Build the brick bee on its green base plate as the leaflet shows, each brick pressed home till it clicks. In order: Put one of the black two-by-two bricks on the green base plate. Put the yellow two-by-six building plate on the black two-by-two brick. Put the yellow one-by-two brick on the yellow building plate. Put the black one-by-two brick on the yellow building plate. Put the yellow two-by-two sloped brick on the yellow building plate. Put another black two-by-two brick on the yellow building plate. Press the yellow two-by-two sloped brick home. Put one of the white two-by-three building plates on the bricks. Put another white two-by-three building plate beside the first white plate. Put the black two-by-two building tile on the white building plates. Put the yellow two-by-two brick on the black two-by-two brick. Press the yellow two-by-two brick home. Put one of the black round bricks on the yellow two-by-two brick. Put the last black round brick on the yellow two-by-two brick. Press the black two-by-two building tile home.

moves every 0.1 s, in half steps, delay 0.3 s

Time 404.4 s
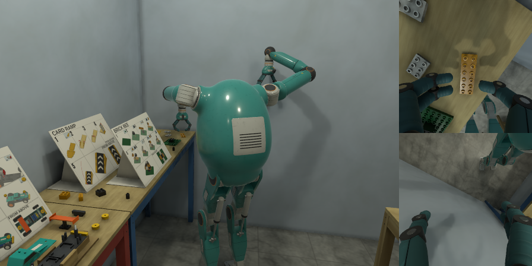C515 R615550738499600499407499464126t500425646i512574647m488574647e667525693 L472637768500600500598500522039t500529630i512473630m488473630e455557697

hold
L504510500500502500500
L508522499
L510532499502502500500
L506534501502502500500
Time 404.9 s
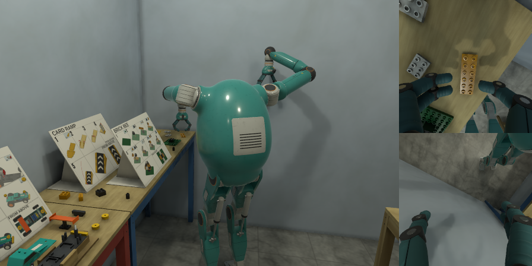C515 R615550738499600499407499464126t500425646i512574647m488574647e667525693 L472637768500600500598500522041t500530630i512471631m488471630e455557697

L504530498
L502520500
L500510500
L500508500
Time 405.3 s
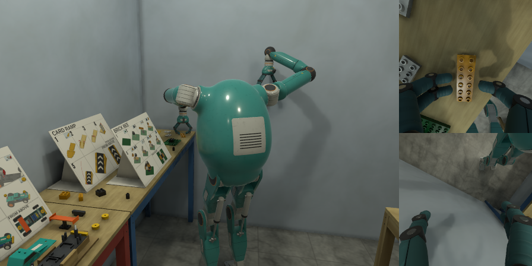C515 R615550738499600499407499464126t500425646i512574647m488574647e667525693 L473643767500600500598500520042t500530630i512471631m488471630e457561698

hold
hold
Lt500494500i500504500m500504500
Li500505500m500505500
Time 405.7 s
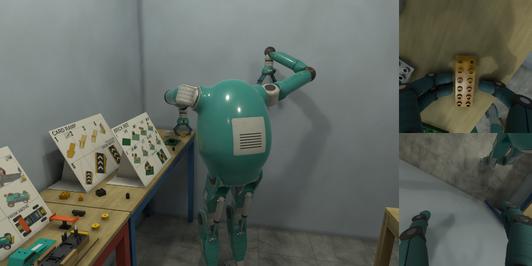C515 R615550738499600499407499464126t500425646i512574647m488574647e667525693 L473646767500600501598500520041t500530630i512471631m488471630e458563698

Li500505500
Lt500497500i500505500m500505500
Li500505500m500505500
Li500505500m500505500
Lt500502500i500501500m500500501
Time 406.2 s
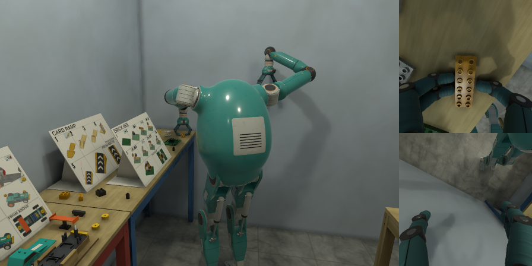C515 R615550738499600499407499464126t500425646i512574647m488574647e667525693 L473646767500600501598500520032t500524630i512475631m488475630e458563698

Lt500500499m500500499
Lt500497498i500502499m500502499
Lt500495497i500503498m500504498
Lt500496498m500503499
L500498500t500496499i500504499m500504499
L500494500t500498500i500503500m500503500
L500490500
